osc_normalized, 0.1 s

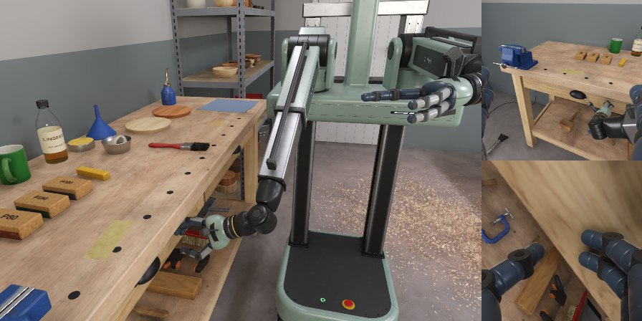R 548 -456 734, 1 -91 -42, -50 -37 78, 33, tips 0 -25 146, 12 26 147, -12 24 147. L 578 13 1147, 40 -91 -10, -91 -40 -5, 126, tips 0 75 145, 12 -74 147, -12 -74 147. Camera 1222 -106 1292, -89 -24 -39, -25 97 -2

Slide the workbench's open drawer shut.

[-0.004, 0.063, 0.006, 0.000, 0.000, 0.000, -0.13, 0.000, -0.075, 0.000, 0.000, 0.088, -0.019, 0.000, 0.075, 0.000, 0.000, 0.000, 0.000, 0.000, 0.000, 0.000, -1.00, 0.000, 0.000, 0.000, 0.000, 0.000, 0.000, 0.000, 0.000, 0.000]
